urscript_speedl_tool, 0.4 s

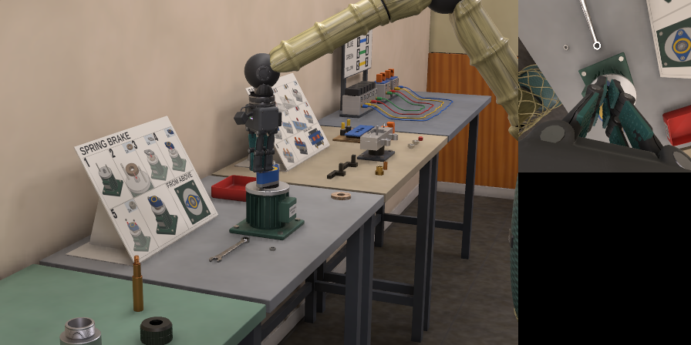R 5 498 2036, -1 100 0, -47 0 88, 6. Camera 680, 0 25 97, 100 0 0

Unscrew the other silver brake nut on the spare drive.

speedl(in_tool([0.000, 0.000, 0.000, 0.00, 0.00, -0.34]), a=5)
rq_move(255)
